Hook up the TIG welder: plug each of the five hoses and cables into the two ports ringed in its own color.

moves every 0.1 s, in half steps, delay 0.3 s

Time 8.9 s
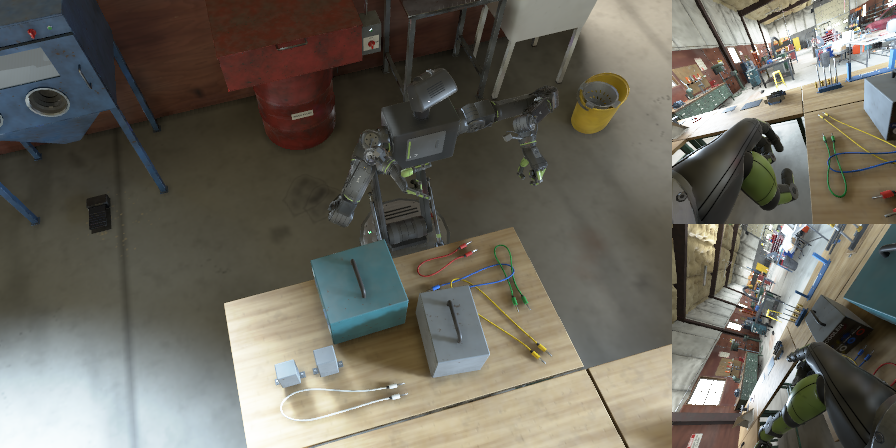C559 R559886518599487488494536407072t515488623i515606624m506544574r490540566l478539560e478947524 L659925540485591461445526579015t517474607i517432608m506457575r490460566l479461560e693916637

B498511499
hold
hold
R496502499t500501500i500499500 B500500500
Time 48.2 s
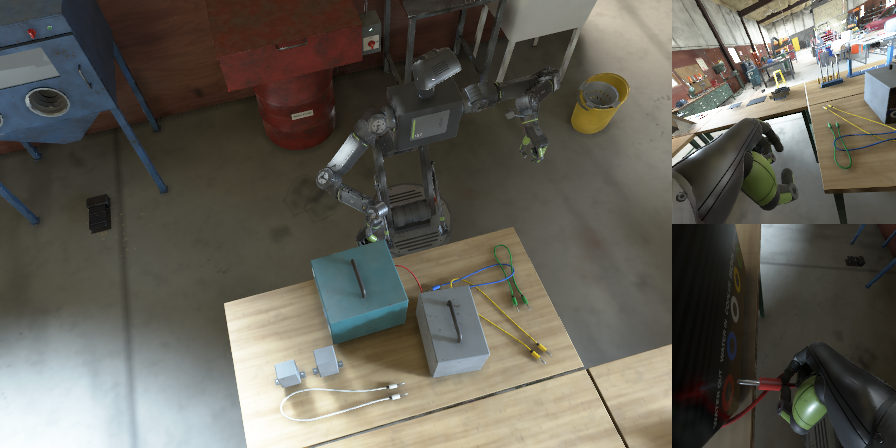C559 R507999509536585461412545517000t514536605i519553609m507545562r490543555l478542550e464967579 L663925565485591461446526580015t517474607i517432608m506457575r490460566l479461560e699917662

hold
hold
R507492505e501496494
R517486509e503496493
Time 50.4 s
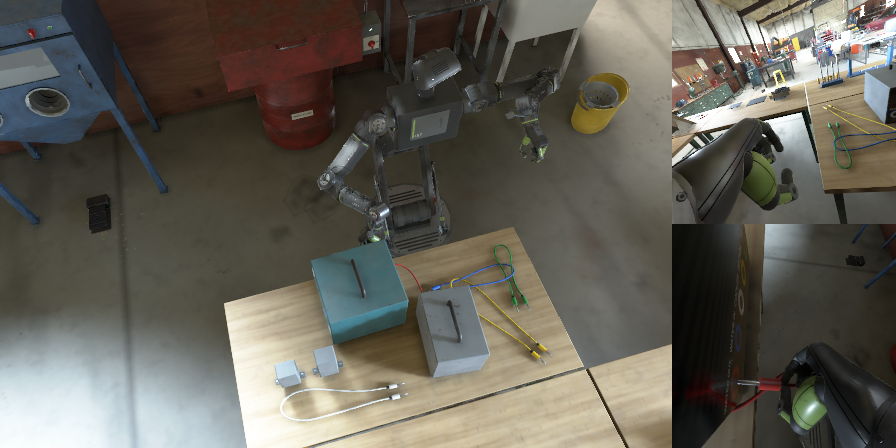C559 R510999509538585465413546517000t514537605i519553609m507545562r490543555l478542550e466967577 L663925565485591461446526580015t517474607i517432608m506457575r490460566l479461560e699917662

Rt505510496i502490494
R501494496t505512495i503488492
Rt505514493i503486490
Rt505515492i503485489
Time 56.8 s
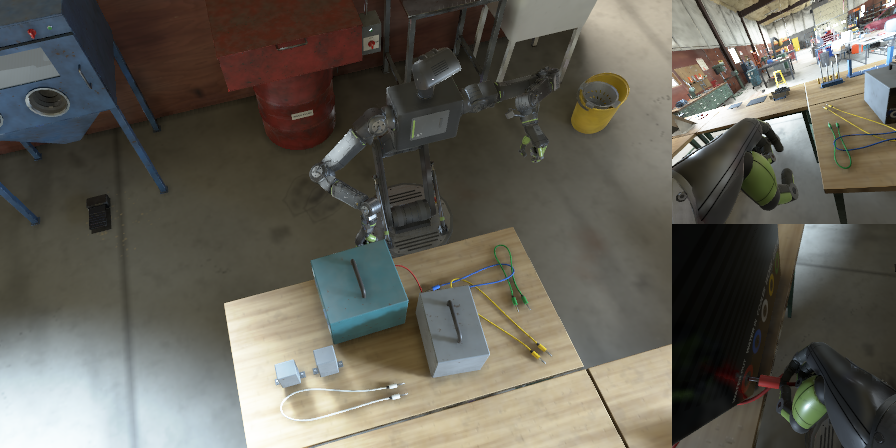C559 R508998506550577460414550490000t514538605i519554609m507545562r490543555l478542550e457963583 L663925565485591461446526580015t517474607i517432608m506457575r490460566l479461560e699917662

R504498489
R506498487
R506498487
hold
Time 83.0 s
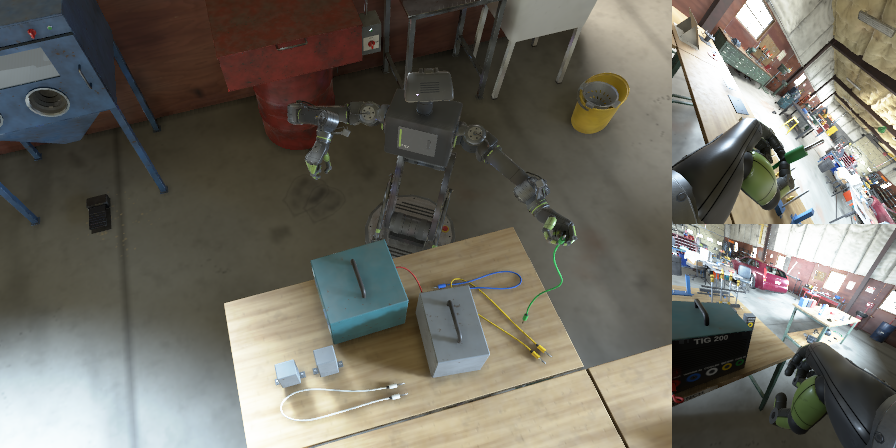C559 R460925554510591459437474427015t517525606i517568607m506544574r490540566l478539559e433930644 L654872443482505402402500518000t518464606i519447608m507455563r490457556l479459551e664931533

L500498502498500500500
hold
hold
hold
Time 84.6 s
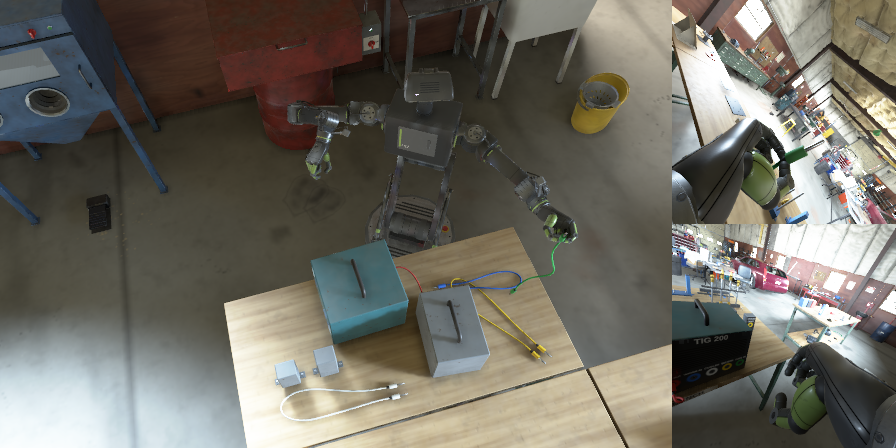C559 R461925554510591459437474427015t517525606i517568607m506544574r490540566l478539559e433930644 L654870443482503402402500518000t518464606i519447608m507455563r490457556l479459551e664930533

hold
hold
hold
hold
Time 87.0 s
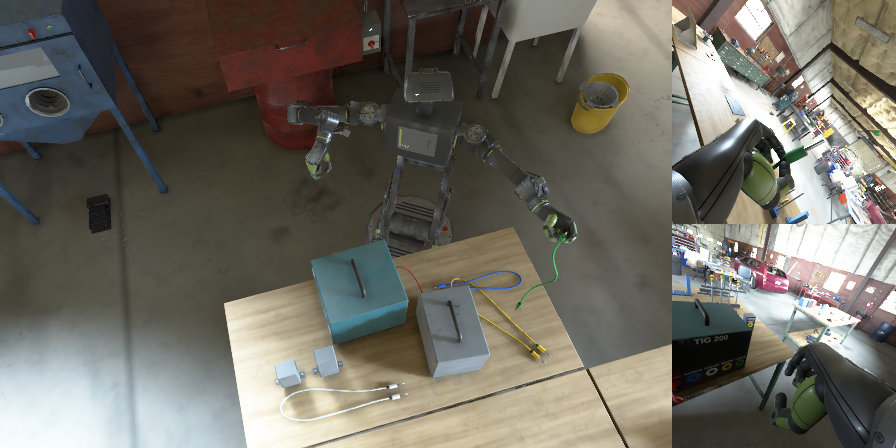C559 R461925554510591459437474427015t517525606i517568607m506544574r490540566l478539559e433930644 L654870443482503402402500518000t518464606i519447608m507455563r490457556l479459551e664930533

hold
hold
hold
hold
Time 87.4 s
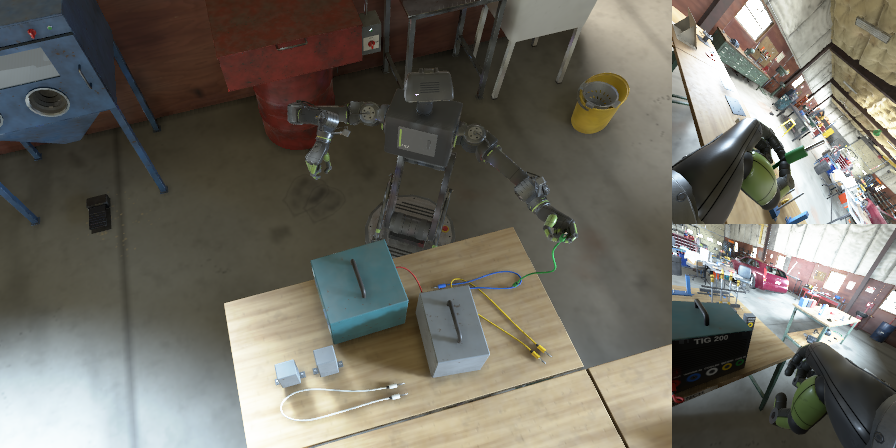C559 R461925554510591459437474427015t517525606i517568607m506544574r490540566l478539559e433930644 L654870443482503402402500518000t518464606i519447608m507455563r490457556l479459551e664930533

hold
hold
hold
hold
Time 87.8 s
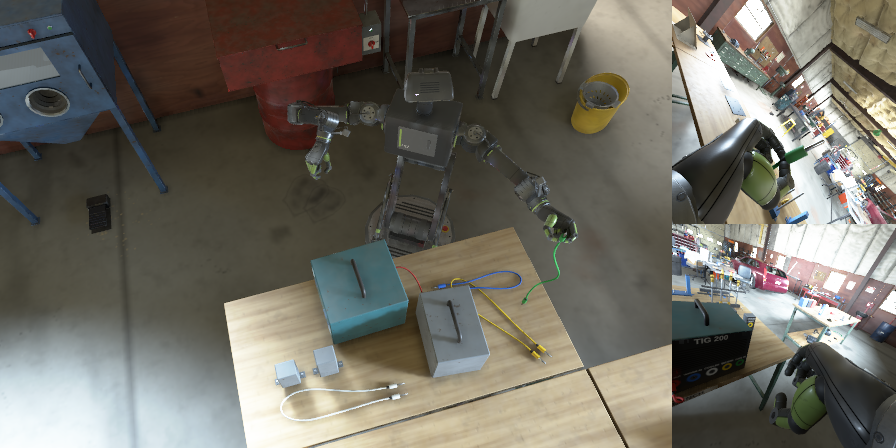C559 R461925554510591459437474427015t517525606i517568607m506544574r490540566l478539559e433930644 L654870443482503402402500518000t518464606i519447608m507455563r490457556l479459551e664930533

hold
hold
hold
hold
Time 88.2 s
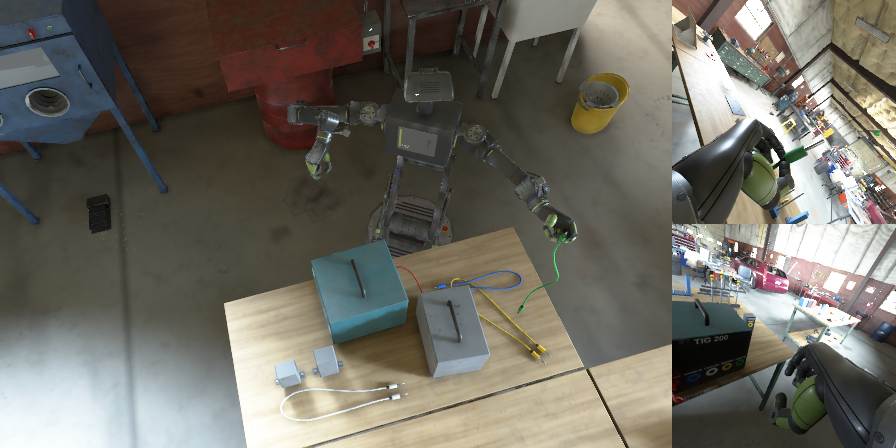C559 R461925554510591459437474427015t517525606i517568607m506544574r490540566l478539559e433930644 L654870443482503402402500518000t518464606i519447608m507455563r490457556l479459551e664930533

hold
hold
hold
hold
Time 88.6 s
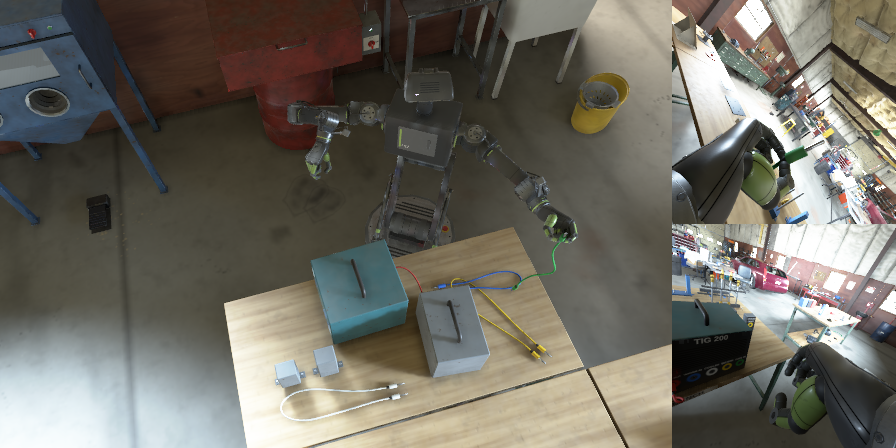C559 R461925554510591459437474427015t517525606i517568607m506544574r490540566l478539559e433930644 L654870443482503402402500518000t518464606i519447608m507455563r490457556l479459551e664930533

hold
hold
hold
hold
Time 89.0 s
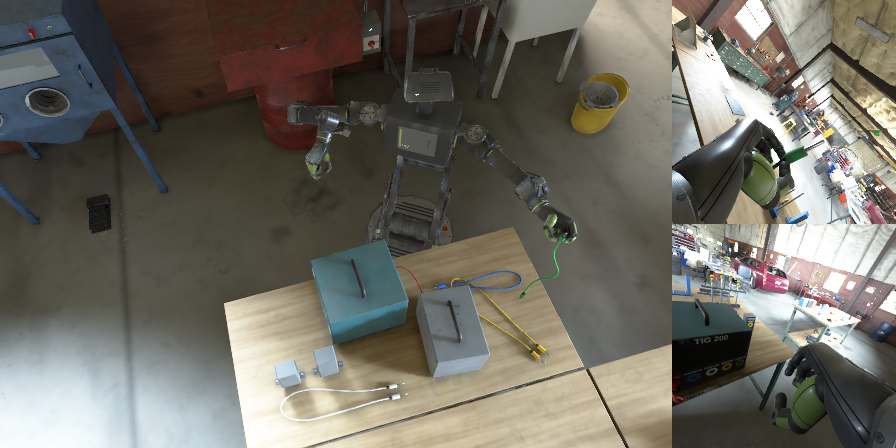C559 R461925554510591459437474427015t517525606i517568607m506544574r490540566l478539559e433930644 L654870443482503402402500518000t518464606i519447608m507455563r490457556l479459551e664930533

hold
hold
hold
hold
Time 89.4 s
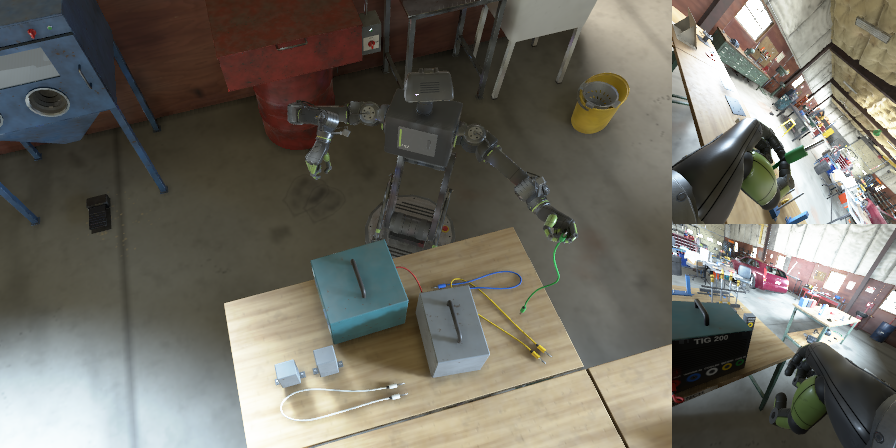C559 R461925554510591459437474427015t517525606i517568607m506544574r490540566l478539559e433930644 L654870443482503402402500518000t518464606i519447608m507455563r490457556l479459551e664930533

hold
hold
hold
hold
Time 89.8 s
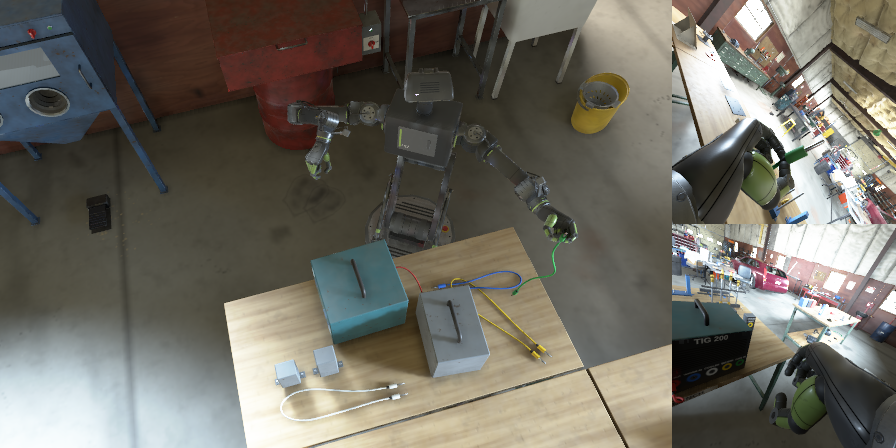C559 R461925554510591459437474427015t517525606i517568607m506544574r490540566l478539559e433930644 L654870443482503402402500518000t518464606i519447608m507455563r490457556l479459551e664930533

L499476504498500502500
L497452507494500501500
L493428529492502501500
L490416551491504502500
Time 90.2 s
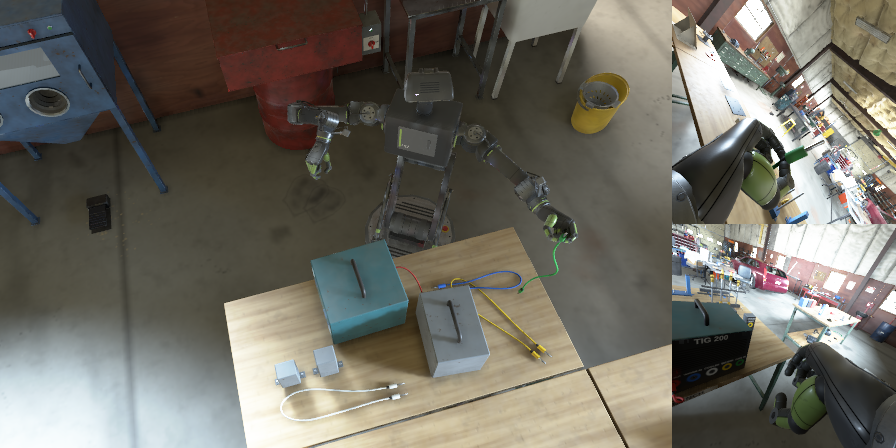C559 R461925554510591459437474427015t517525606i517568607m506544574r490540566l478539559e433930644 L654870443482503402402500518000t517464606i519447608m507455563r490457556l479459551e664930533

L490410563489506504500e491460494
L490408565489506502500
L492410564489506502500
L491412561489508502500
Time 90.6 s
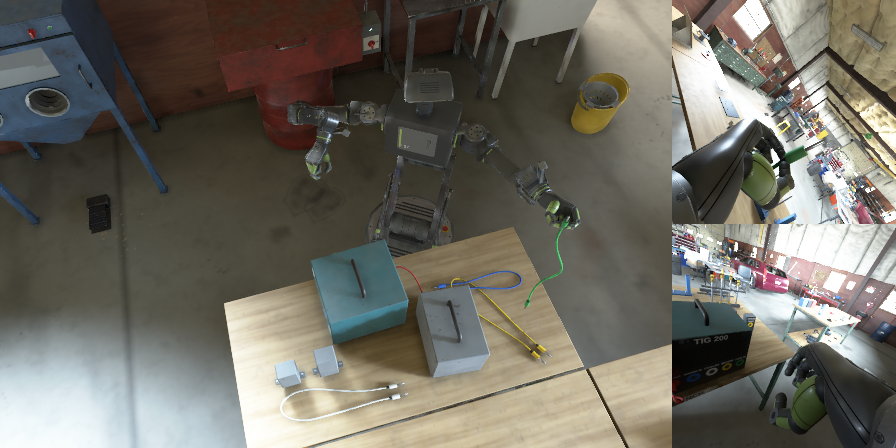C559 R460925554510591459437474427015t517525606i517568607m506544574r490540566l478539559e433930644 L652854450480497402402499520000t517464606i519447608m507455563r490457556l479459551e660925529

L489412559491508502500
L491410561489506502500e476438496
L490410563489506502500e478438500
L490412563489506502500e477438504
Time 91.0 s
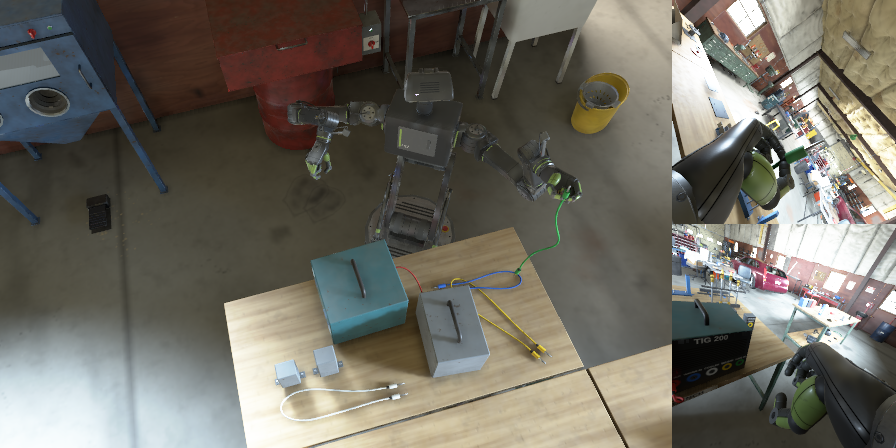C559 R461925554510591459437474427015t517525606i517568607m506544574r490540566l478539559e433930643 L650835463475489404403500526000t517464606i519447608m507455563r490457556l479459551e657916528

L490412563489506504500e471434505
L490412563489506504500e473432511
L491410561489506502500
L491412557491506502500
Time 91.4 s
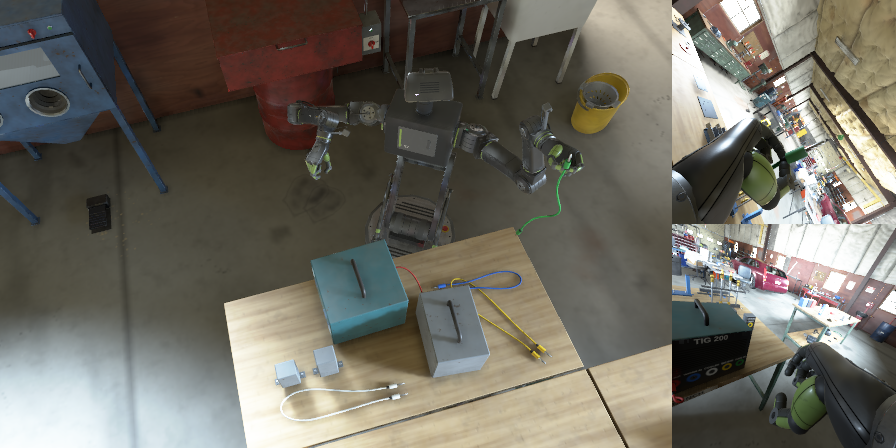C559 R460925554510591459437474427015t517525606i517568607m506544574r490540566l478539559e433930644 L647816476471482406405500530000t517464606i519447608m507455563r490457556l479459551e652902527

L495424538
L499440516
L501464504498500500500
hold
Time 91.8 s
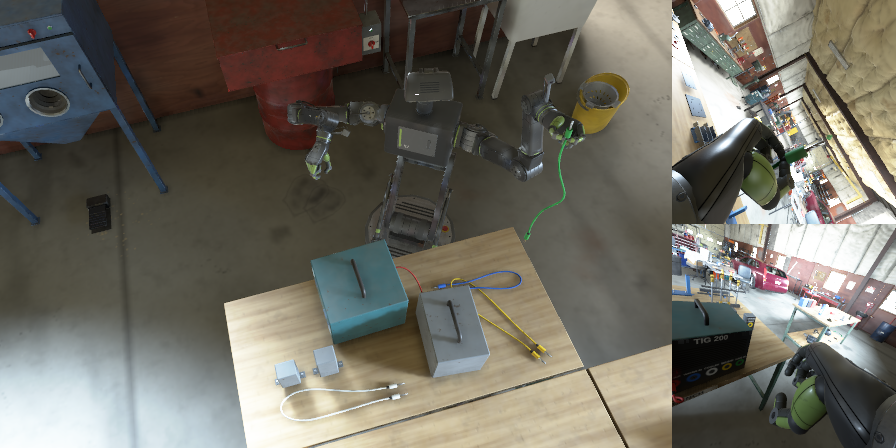C559 R460925554510591459437474427015t517525606i517568607m506544574r490540566l478539559e433930643 L645798488467475409406500535000t517464606i519447608m507455563r490457556l479459551e645887531

hold
hold
hold
hold
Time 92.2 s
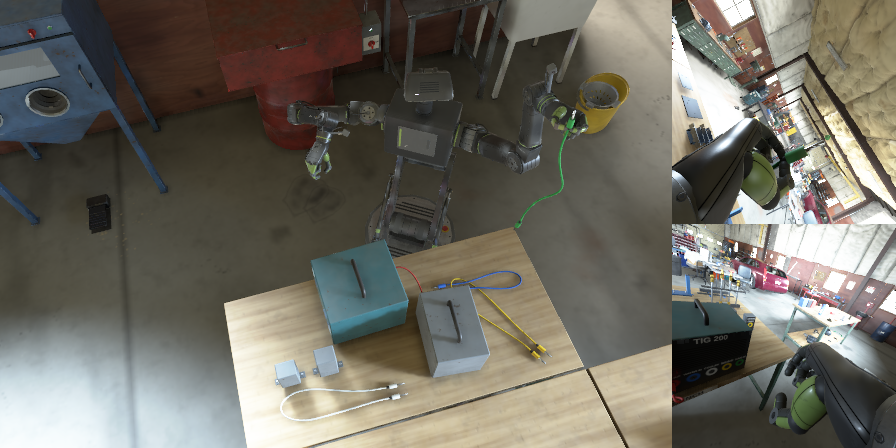C559 R460925554510591459437474427015t517525606i517568607m506544574r490540566l478539559e433930643 L645791489466475409406500535000t517464606i519447608m507455563r490457556l479459551e641880533

hold
L501498504
hold
hold
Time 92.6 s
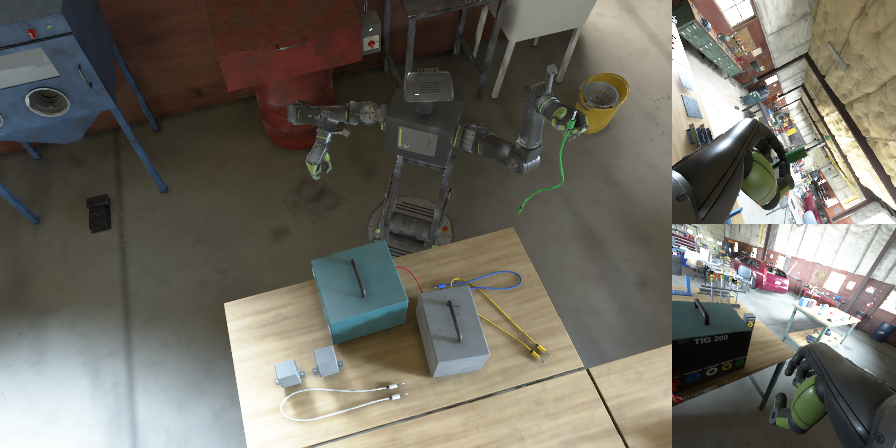C559 R460925554510591459437474427015t517525606i517568607m506544574r490540566l478539559e433930643 L645792489467474409406500535000t517464606i519447608m507455563r490457556l479459551e642880533

hold
hold
hold
hold
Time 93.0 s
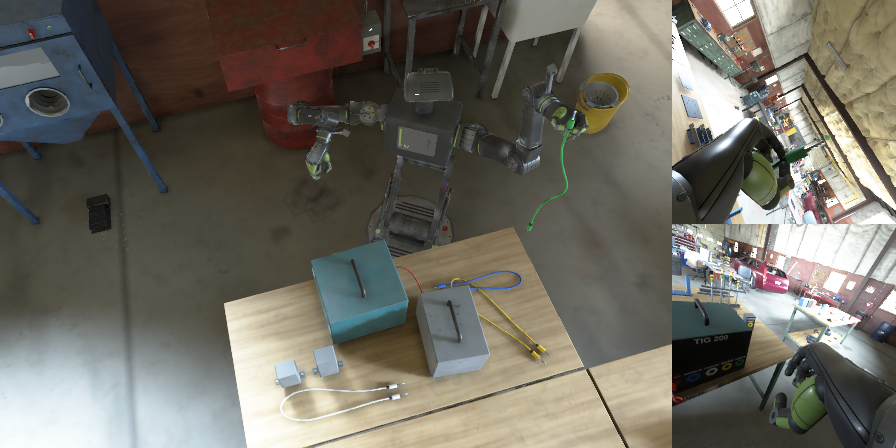C559 R460925554510591459437474427015t517525606i517568607m506544574r490540566l478539559e433930643 L645792489467474409406500535000t517464606i519447608m507455563r490457556l479459551e642880533

B501499500
B503496500
B506491500
B509487500
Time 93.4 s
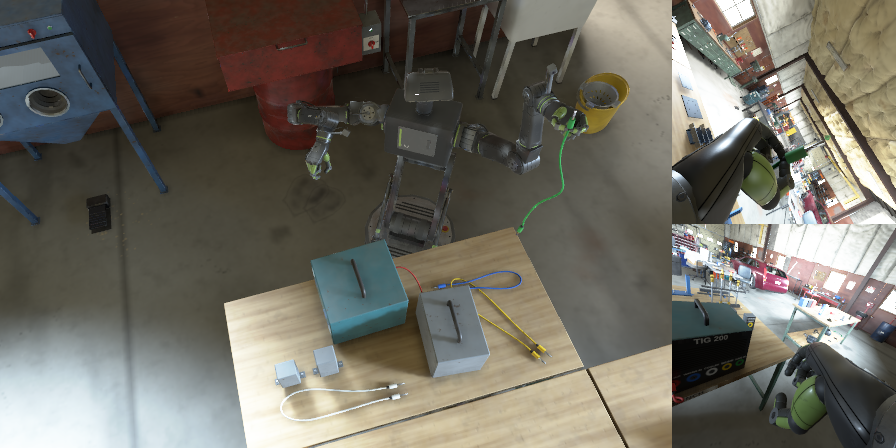C559 R460925554510591459437474427015t517525606i517568607m506544574r490540566l478539559e433930643 L645792489467474409406500535000t517464606i519447608m507455563r490457556l479459551e642880533

B512483500
B514479500
B517475500
B519471500
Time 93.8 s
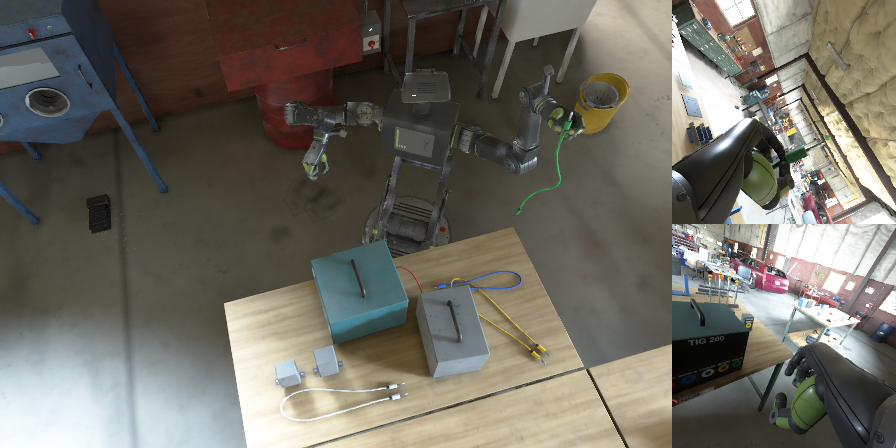C559 R456924553510591459437474427015t517525606i517568607m506544574r490540566l478539559e429930642 L641792488467474409406500535000t517464606i519447608m507455563r490457556l479459551e638880532

B521468500
B524464500
B527461500
B529458500
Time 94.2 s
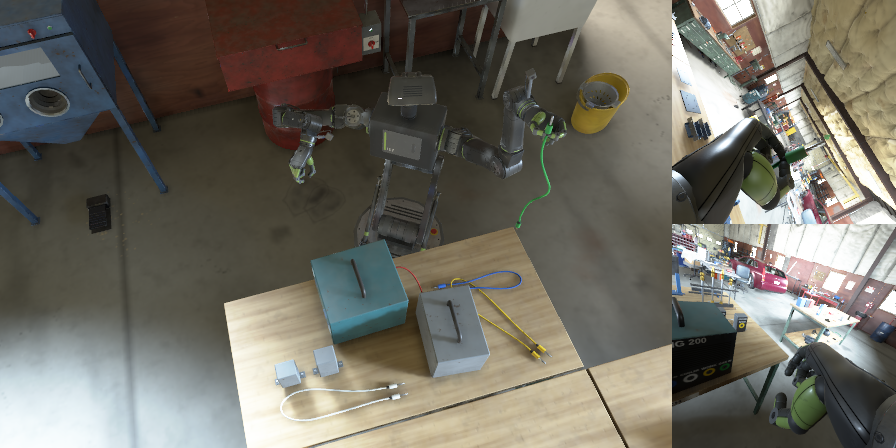C559 R442925550510591459437474427015t517525606i517568607m506544574r490540566l478539559e416930639 L627792485467474409406500535000t517464606i519447608m507455563r490457556l479459551e625880529

B530455500
B532452500
B534449500
B536447500
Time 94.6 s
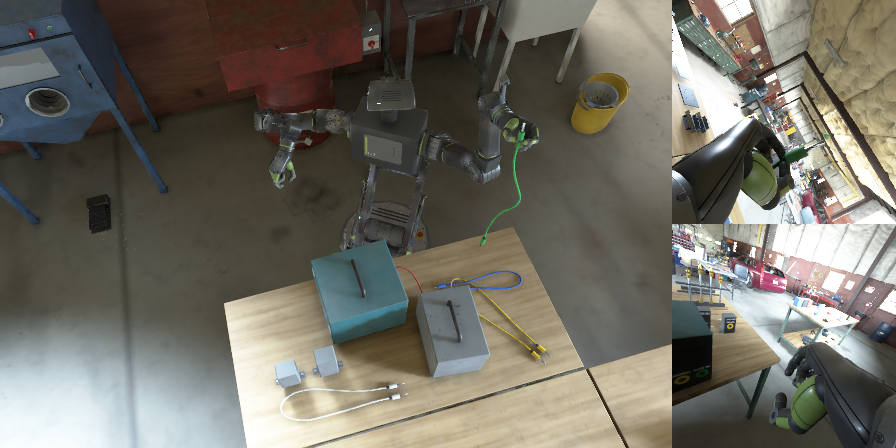C559 R422925545510591459437474427015t517525606i517568607m506544574r490540566l478539559e397930635 L607792480467474409406500535000t517464606i519447608m507455563r490457556l479459551e606880525

B537445500
B538444500
B539442500
B541440500
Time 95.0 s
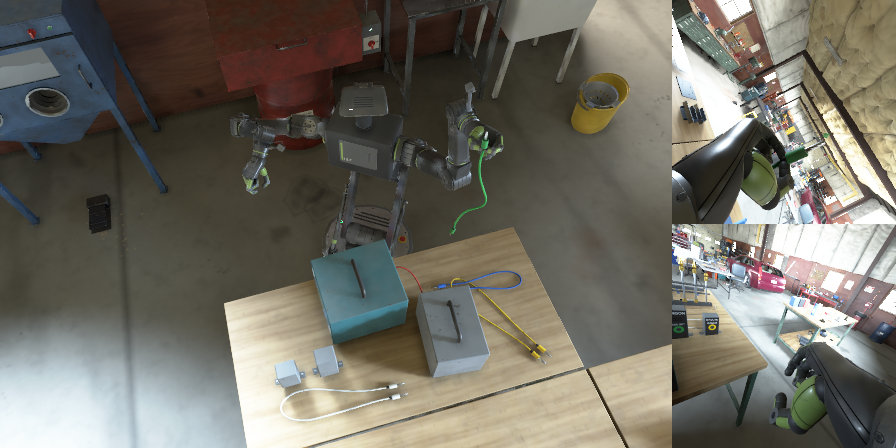C559 R396925539510591459437474427015t517525606i517568607m506544574r490540566l478539559e371930628 L581792474467474409406500535000t517464606i519447608m507455563r490457556l479459551e580880518

B541439500
B542439500
B542438500
B542438500
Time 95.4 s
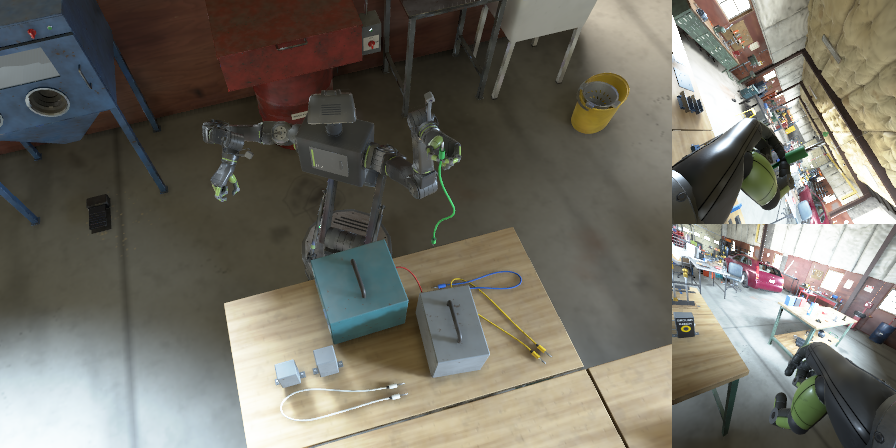C559 R366925531510591459437474427015t517525606i517568607m506544574r490540566l478539559e342930621 L551792466467474409406500535000t517464606i519447608m507455563r490457556l479459551e551880511

B542437499
B541438499
B541439500
B541440500
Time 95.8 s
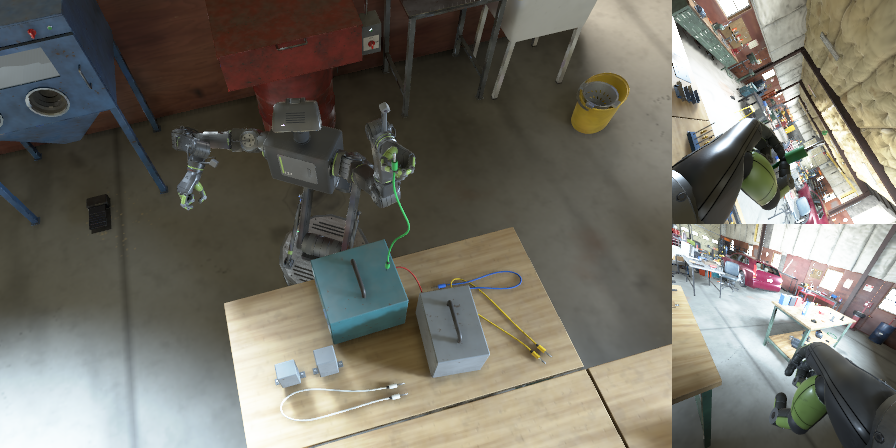C559 R334925524510591459437474427015t517525606i517568607m506544574r490540566l478539559e310930614 L518792458467474409406500535000t517464606i519447608m507455563r490457556l479459551e519880503

B540441500
B539442500
B538445500
B537446500
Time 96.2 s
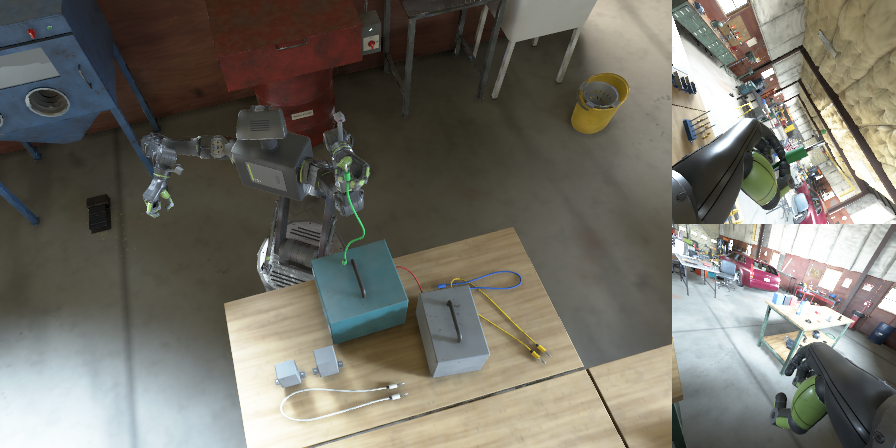C559 R302925516510591459437474427015t517525606i517568607m506544574r490540566l478539559e278930606 L487792451466474409406500535000t517464606i519447608m507455563r490457556l479459551e487880496

B535448500
B533450500
B532453500
B530456500
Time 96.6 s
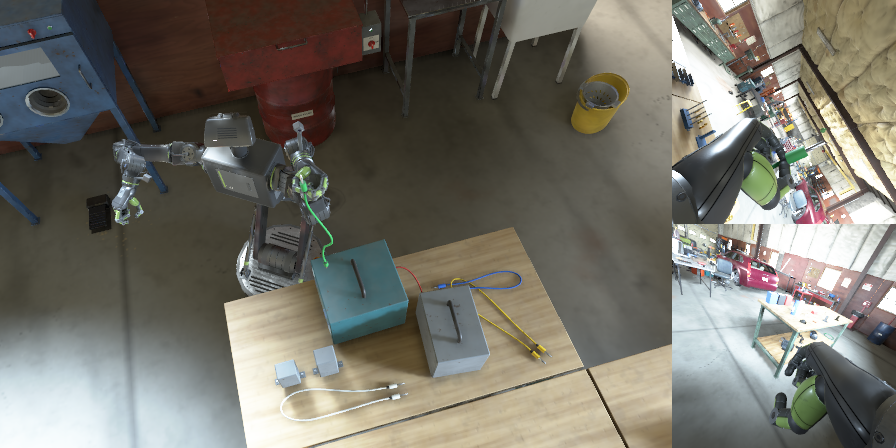C559 R274925509510591459437474427015t517525606i517568607m506544574r490540566l478539559e250930599 L458792444466474409406500535000t517464606i519447608m507455563r490457556l479459551e458880489

B528460500
B526462500
B523465500
B521469500
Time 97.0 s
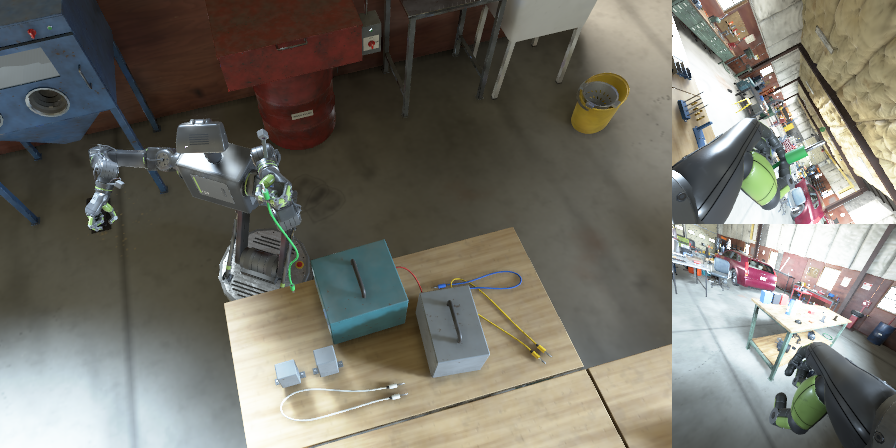C559 R250925504510591459437474427015t517525606i517568607m506544574r490540566l478539559e225930593 L434791438466474409406500535000t517464606i519447608m507455563r490457556l479459551e434880483

B519473500
B516476500
B513480500
B510484500
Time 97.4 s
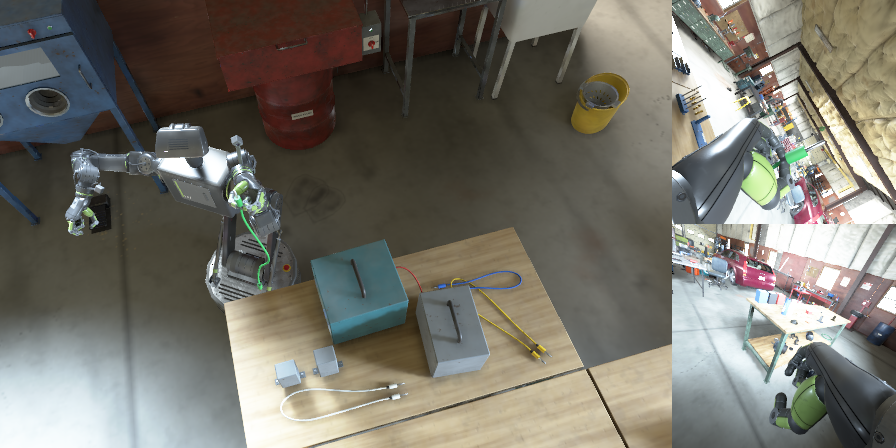C559 R233925499510591459437474427015t517525606i517568607m506544574r490540566l478539559e207930589 L417791434466474409406500535000t517464606i519447608m507455563r490457556l479459551e416880479

B508489500
B505493500
hold
hold
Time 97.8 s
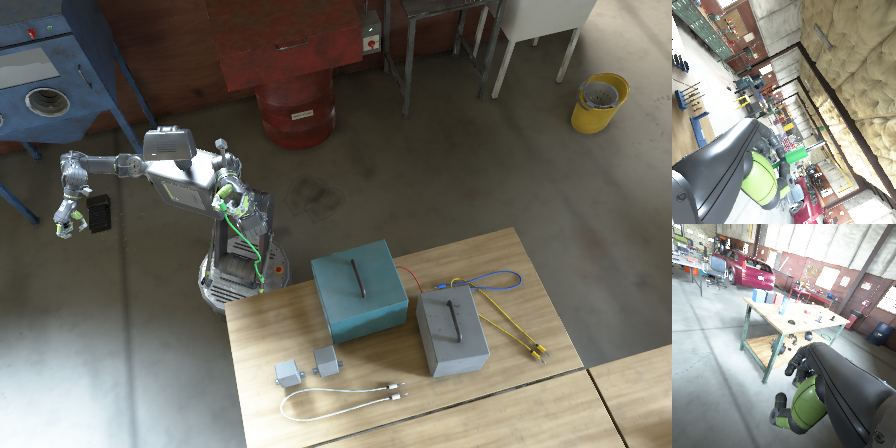C559 R223925497510591459437474427015t517525606i517568607m506544574r490540566l478539559e197930587 L408792432466474409406500535000t517464606i519447608m507455563r490457556l479459551e406880476

hold
hold
hold
hold
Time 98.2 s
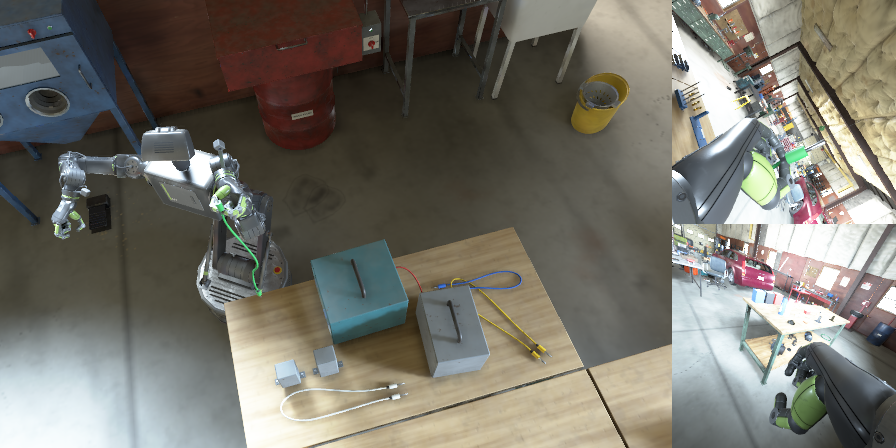C559 R222925497510591459437474427015t517525606i517568607m506544574r490540566l478539559e195930586 L407792431467474409406500535000t517464606i519447608m507455563r490457556l479459551e404880476

hold
hold
hold
hold
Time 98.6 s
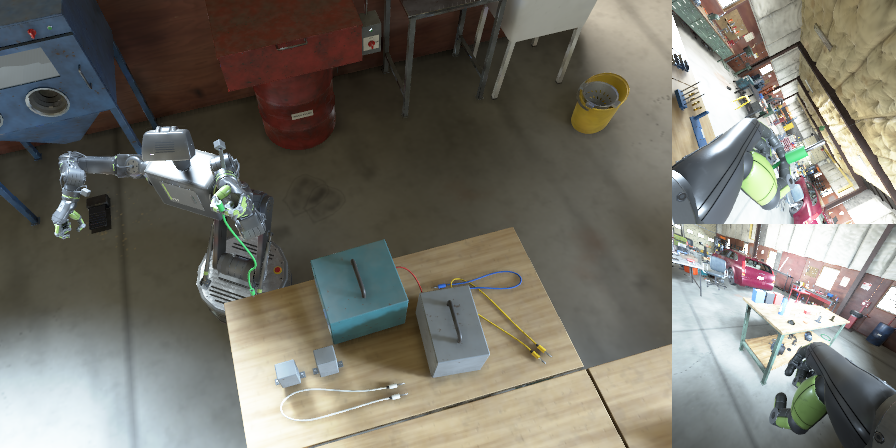C559 R222925497510591459437474427015t517525606i517568607m506544574r490540566l478539559e195930586 L407792431466474409406500535000t517464606i519447608m507455563r490457556l479459551e404880475

L503498505
hold
hold
hold
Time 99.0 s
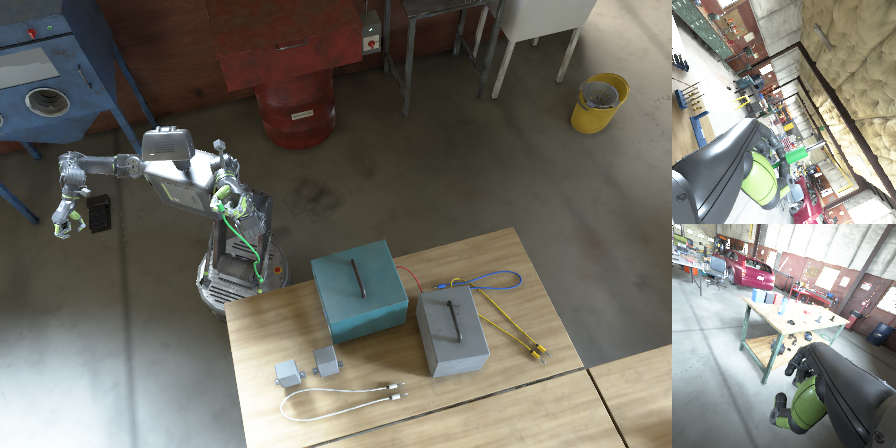C559 R222925497510591459437474427015t517525606i517568607m506544574r490540566l478539559e195930586 L407792431466474409406500535000t517464606i519447608m507455563r490457556l479459551e404880475

hold
hold
hold
hold
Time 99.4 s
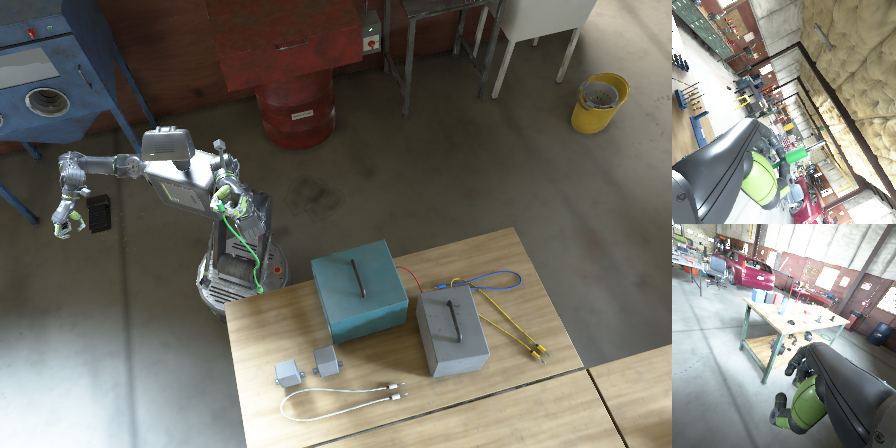C559 R222925497510591459437474427015t517525606i517568607m506544574r490540566l478539559e195930586 L407792431466474409406500535000t517464606i519447608m507455563r490457556l479459551e404880475

hold
hold
hold
hold
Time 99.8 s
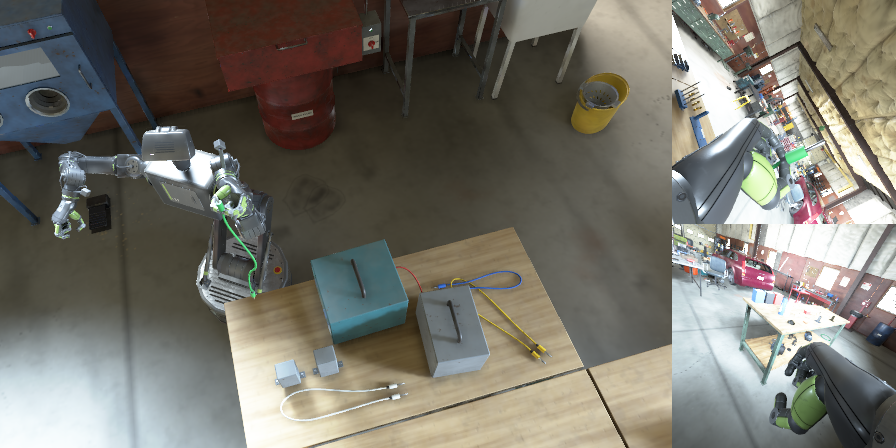C559 R222925497510591459437474427015t517525606i517568607m506544574r490540566l478539559e195930586 L407792431466474409406500535000t517464606i519447608m507455563r490457556l479459551e404880475

hold
hold
hold
hold
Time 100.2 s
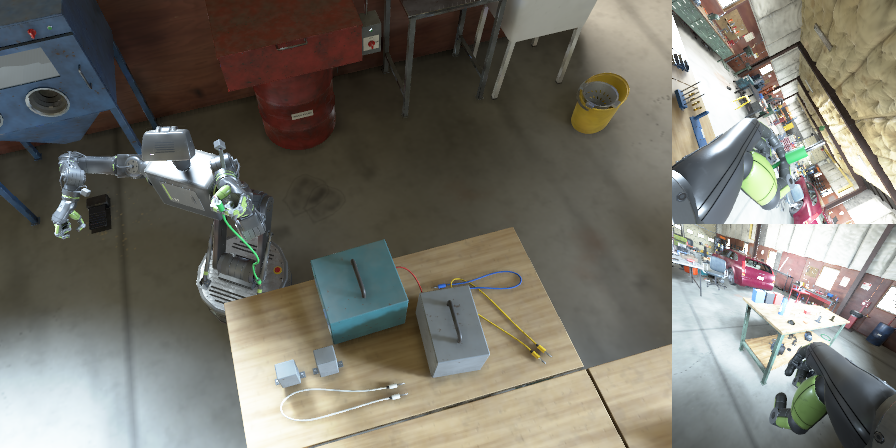C559 R222925497510591459437474427015t517525606i517568607m506544574r490540566l478539559e195930586 L407792431466474409406500535000t517464606i519447608m507455563r490457556l479459551e404880475

hold
hold
hold
hold
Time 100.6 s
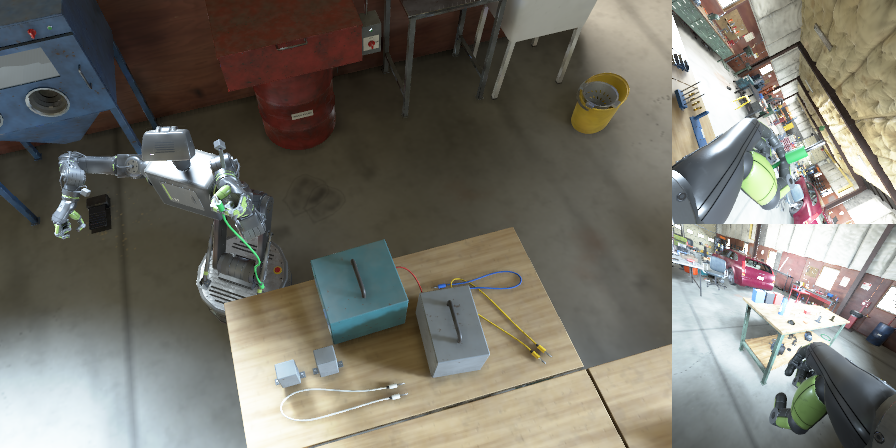C559 R222925497510591459437474427015t517525606i517568607m506544574r490540566l478539559e195930586 L407792431466474409406500535000t517464606i519447608m507455563r490457556l479459551e404880475

hold
hold
hold
hold
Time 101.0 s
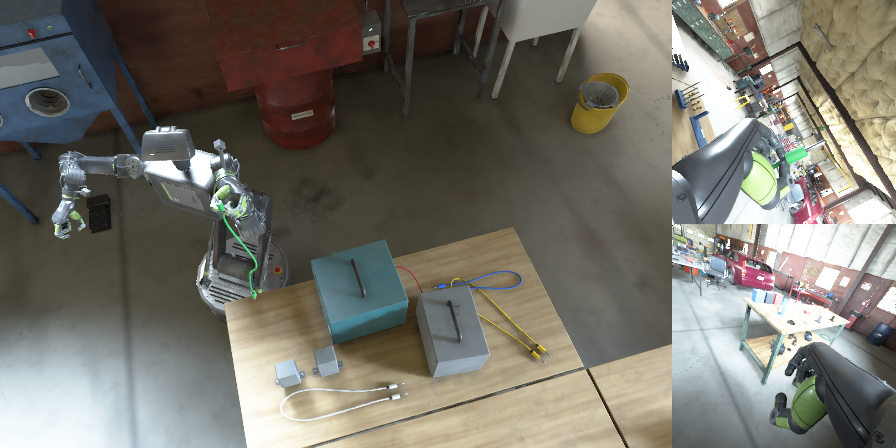C559 R222925497510591459437474427015t517525606i517568607m506544574r490540566l478539559e195930586 L407792431466474409406500535000t517464606i519447608m507455563r490457556l479459551e404880475

hold
hold
hold
hold
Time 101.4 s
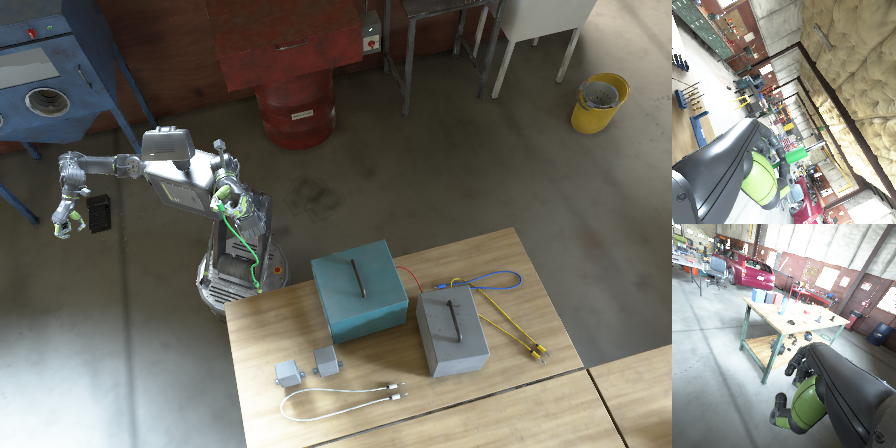C559 R222925497510591459437474427015t517525606i517568607m506544574r490540566l478539559e195930586 L407792431466474409406500535000t517464606i519447608m507455563r490457556l479459551e404880475

hold
hold
L503514505502502500500
L503534505502504498500
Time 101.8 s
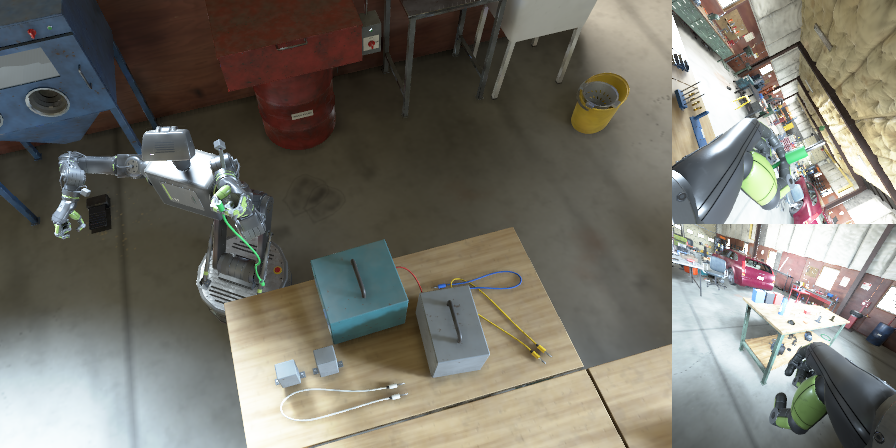C559 R222925497510591459437474427015t517525606i517568607m506544574r490540566l478539559e195930586 L407792431466474409406500535000t517464606i519447608m507455563r490457556l479459551e404880475

L507560505505508497500
L507582505507512495500
L509592506509512496500e547572488
L509592506509512494500e548572495
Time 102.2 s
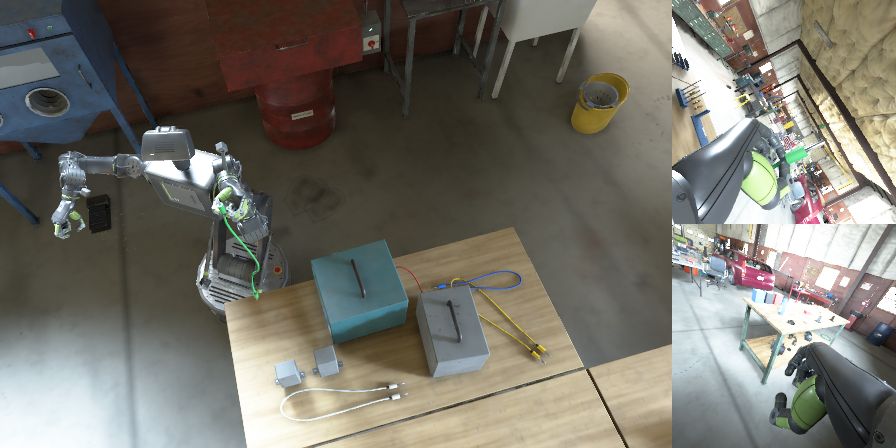C559 R222925497510591459437474427015t517525606i517568607m506544574r490540566l478539559e195930586 L407797432464476410407500537000t517464606i519447608m507455563r490457556l479459551e405883474

L509592508509512494500e547572501
L507592507509512496500e548574507
L505592507511512496500
L505592507511512494500
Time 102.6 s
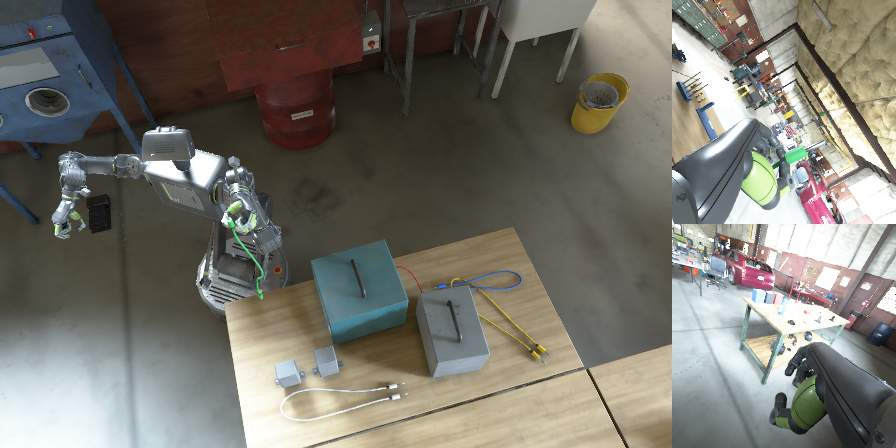C559 R223925497510591459437474427015t517525606i517568607m506544574r490540566l478539559e195930586 L408817433456483412410501545000t517464606i519447608m507455563r490457556l479459551e415899471

L507592507509512494500
L507592505509512496500
L507592505511512496500
L505592505511512494500
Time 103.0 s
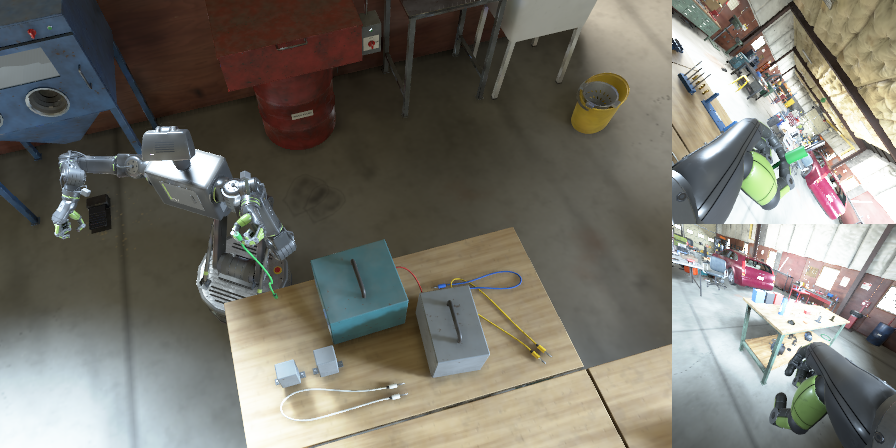C559 R223925497510591459437474427015t517525606i517568607m506544574r490540566l478539559e195930586 L408838434448490415415501552000t517464606i519447608m507455563r490457556l479459551e424915474

L504594503509512494500
L498594498509512494500
L492590490509506494500
L483586483510500490500
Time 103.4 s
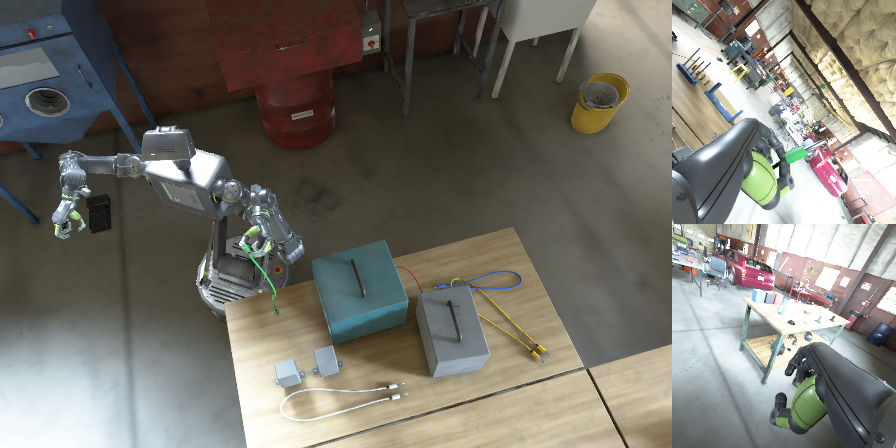C559 R223925497510591459437474427015t517525606i517568607m506544574r490540566l478539559e195930586 L409859435440498420420501560000t517464606i519447608m507455563r490457556l479459551e430933478

L474582475508494487500
L467576469509488485500
L462574464509486485500t502484491i503516490
L460572462507488485500t501488494i502512493m500500499r499499499l500499499
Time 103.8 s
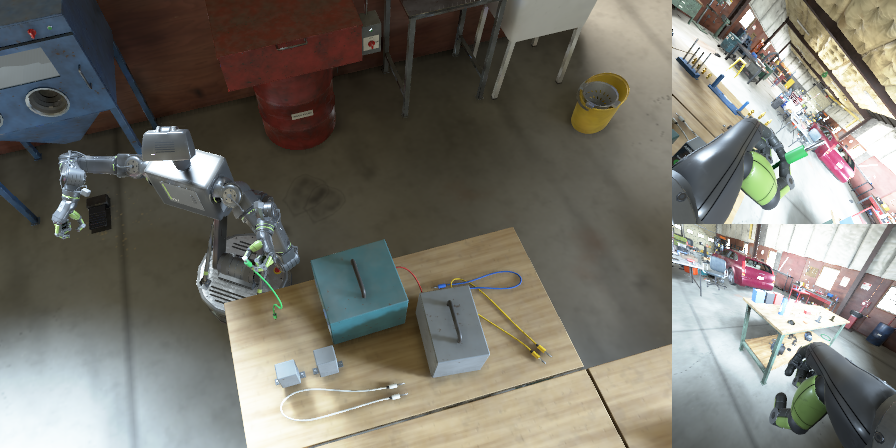C559 R223925497510591459437474427015t517525606i517568607m506544574r490540566l478539559e195930586 L406879432438507422422502562000t517464606i519447608m507455563r490457556l479459551e423951479

L460572462507488485500t501492496i502509495
L464574463507486483500t501491496
L476574465509484483500
L489574470511482484500l500501501e501528527
